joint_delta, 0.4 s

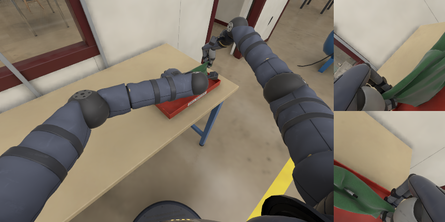R joints 73 28 -48 39 66 -68 -23, 742 -319 134, -7 -4 -100, 91 41 -8, 0, tips 16 34 125, 23 49 125, 5 49 127, -12 47 121, -28 88 110. L joints 76 -11 -91 67 20 -97 94, 616 -108 128, 30 19 -93, -89 -28 -35, 0, tips 14 -37 125, 20 -52 126, 4 -51 125, -13 -47 122, -28 -49 109. Torso joints 682. Base. Camera 125 -12 586, 61 -10 -79, -16 -99 0

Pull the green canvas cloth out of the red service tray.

R497505504507503503499499t501522493i497489495m500493496r500500500l500501500 L499507504509504498500500t503480493i500513495m500505498r500501500l500500500 B500500500
